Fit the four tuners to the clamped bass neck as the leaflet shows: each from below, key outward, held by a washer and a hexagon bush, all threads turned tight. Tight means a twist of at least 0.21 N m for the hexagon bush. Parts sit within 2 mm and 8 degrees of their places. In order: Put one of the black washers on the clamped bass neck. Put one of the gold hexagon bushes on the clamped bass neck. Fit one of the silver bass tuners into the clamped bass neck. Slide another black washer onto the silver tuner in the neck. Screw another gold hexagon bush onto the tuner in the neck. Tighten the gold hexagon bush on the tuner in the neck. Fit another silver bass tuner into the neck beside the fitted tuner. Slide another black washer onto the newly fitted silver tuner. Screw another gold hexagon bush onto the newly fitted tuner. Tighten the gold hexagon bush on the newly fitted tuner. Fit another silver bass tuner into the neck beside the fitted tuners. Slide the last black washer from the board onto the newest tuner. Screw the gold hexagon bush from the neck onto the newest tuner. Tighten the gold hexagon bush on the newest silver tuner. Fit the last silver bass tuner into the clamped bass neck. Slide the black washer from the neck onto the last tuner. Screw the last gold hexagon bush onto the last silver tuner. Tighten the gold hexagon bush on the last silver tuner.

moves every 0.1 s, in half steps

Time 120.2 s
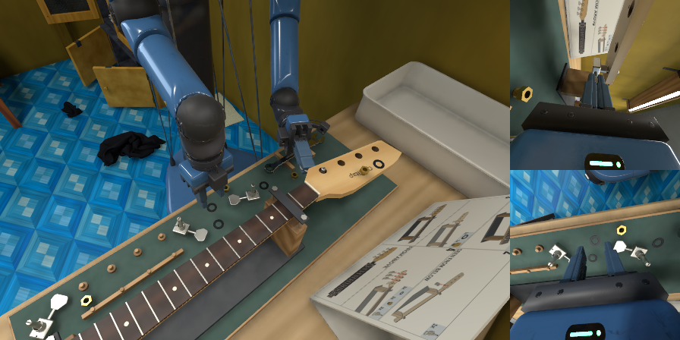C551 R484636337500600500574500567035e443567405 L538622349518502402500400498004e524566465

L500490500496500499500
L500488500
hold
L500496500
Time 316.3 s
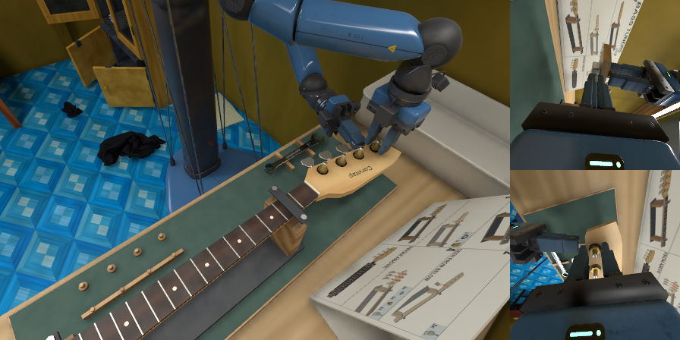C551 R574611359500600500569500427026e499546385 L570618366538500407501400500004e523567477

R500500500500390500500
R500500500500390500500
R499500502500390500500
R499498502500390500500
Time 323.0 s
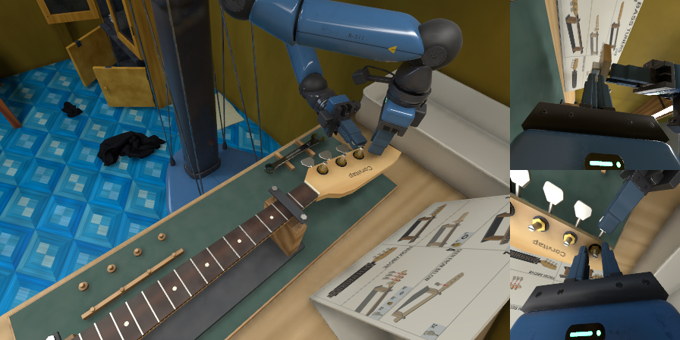C551 R574611359500600500529500596026e499546385 L570618366538500407501400500004e523567477

R500498500498390499500
R500500500498390499500
R499500502500390500500
R499500502500390500500
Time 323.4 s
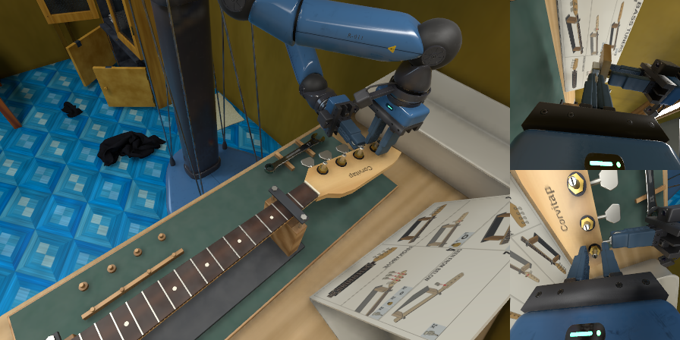C551 R574611359500600500448500586026e499546385 L570618366538500407501400500004e523567477

R500500500500396500474
R500500500500436500500
R500498500500478500500
hold
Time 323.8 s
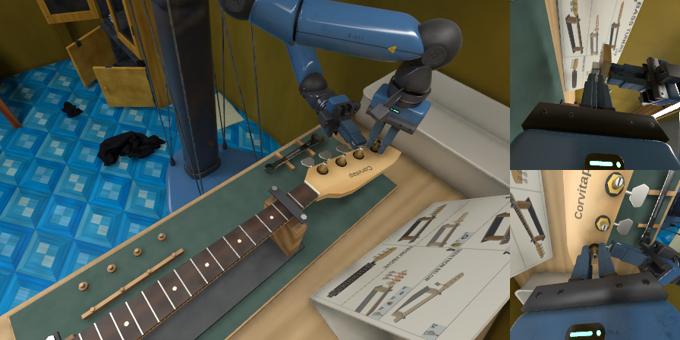C551 R574611359500600500419500559016e499546385 L570618366538500407501400500004e523567477

hold
hold
R500500500500508500500
R500500500500546500500
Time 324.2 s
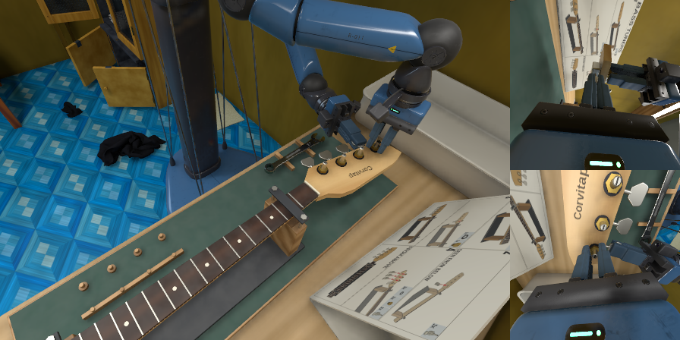C551 R574611359500600500424500565016e499546385 L570618366538500407501400500004e523567477

R500500500500588500500
R500500500500606500500
R500500500500610500500
R500498500500610500500
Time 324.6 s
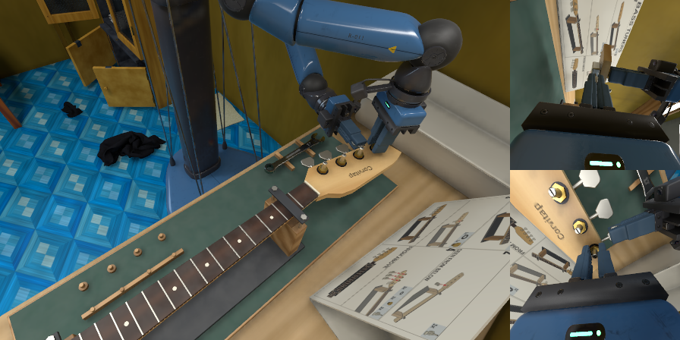C551 R574611359500600500493500600016e499546385 L570618366538500407501400500004e523567477

R500498500500610500500
R500500500500610500500
R500500500500612500500
R500500500500612500500
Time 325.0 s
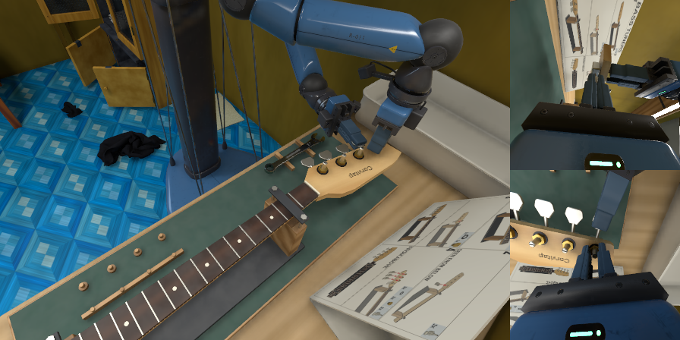C551 R574611359499600500570500572016e499545385 L570618366538500407501400500004e523567477

R500500500500610500500
R500500500498610499500
R500500500498610499500
R500500500498610499500
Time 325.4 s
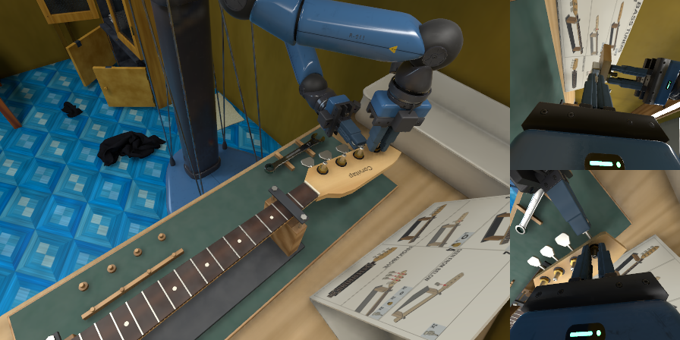C551 R574611359499600500600501496016e499545385 L570618366538500407501400500004e524567477

R500500500498610499500
R500500500498610499500
R500500500498610499500
R500500500498610499500
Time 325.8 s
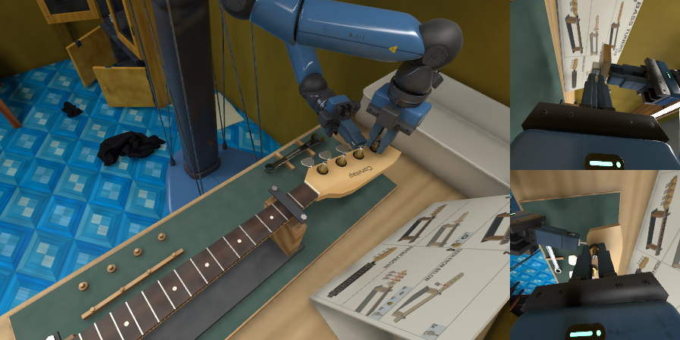C551 R574611359499600500564501423016e499545385 L570618366538500407501400500004e524567477

R500500500498610499500
R500500500498610499500
R500500500498604499510
R500500500498564499500
